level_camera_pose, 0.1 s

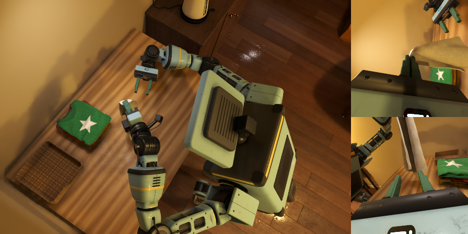R -41 1223 617, -18 8 -98, -98 1 19, 45. L -92 1010 449, -41 28 87, 12 96 -25, 3. Base. Camera 1412, 9 92 37, 100 -10 0
R490806404482508402402501519045 L477753362459528587512596475003 B500500500

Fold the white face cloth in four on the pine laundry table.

R489806402482508402402501518049 L477752362458528587512596475000
